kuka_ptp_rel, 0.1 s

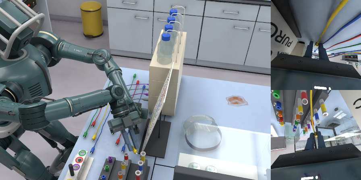R joints 118 25 -119 88 -107 89 -71, 595 -233 178, 47 -54 -70, 76 65 1, 12. L joints 92 -6 -118 51 -97 107 -37, 546 115 16, 1 72 -70, -100 1 0, 20. Torso joints 281. Base. Camera 766 -942 1048, -17 75 -64, 98 22 0

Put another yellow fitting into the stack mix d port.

R: GRIP(0.4)
L: GRIP(17.3)
